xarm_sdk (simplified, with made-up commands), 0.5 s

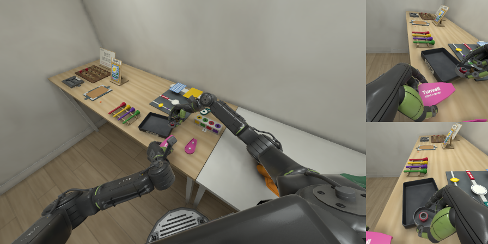R 554 -88 886, -27 57 -78, 90 43 0, 26, tips 14 18 124, 15 75 125, 6 45 65, -10 42 57, -22 41 53. L 421 -22 877, 49 -48 -73, -70 -71 1, 31, tips 13 -15 124, 14 -77 125, 6 -45 62, -10 -43 56, -22 -41 51. Base. Camera 99 -22 1397, 64 -17 -75, -26 -97 0
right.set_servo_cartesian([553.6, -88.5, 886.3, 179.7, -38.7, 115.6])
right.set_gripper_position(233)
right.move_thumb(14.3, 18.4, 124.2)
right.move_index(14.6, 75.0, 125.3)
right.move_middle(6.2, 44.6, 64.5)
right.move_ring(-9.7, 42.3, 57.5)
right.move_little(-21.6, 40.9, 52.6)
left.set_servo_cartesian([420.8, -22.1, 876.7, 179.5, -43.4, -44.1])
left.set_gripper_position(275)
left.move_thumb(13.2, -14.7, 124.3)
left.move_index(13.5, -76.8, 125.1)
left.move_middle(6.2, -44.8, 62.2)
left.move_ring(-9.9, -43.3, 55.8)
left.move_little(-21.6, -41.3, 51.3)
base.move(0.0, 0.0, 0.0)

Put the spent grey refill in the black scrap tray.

right.set_servo_cartesian([589.7, -7.5, 841.1, 179.5, -38.7, 106.0])
right.set_gripper_position(101)
right.move_thumb(14.6, 26.0, 123.3)
right.move_index(15.3, 67.8, 124.4)
right.move_middle(6.2, 44.6, 64.4)
right.move_ring(-9.8, 41.7, 57.9)
right.move_little(-21.3, 41.0, 52.6)
left.set_servo_cartesian([420.6, -21.4, 876.8, 179.5, -43.5, -44.1])
left.set_gripper_position(144)
left.move_thumb(14.4, -45.7, 116.3)
left.move_index(18.3, -46.1, 116.5)
left.move_ring(-10.0, -43.6, 55.6)
left.move_little(-21.2, -41.3, 51.3)
base.move(-0.1, 0.0, 0.0)
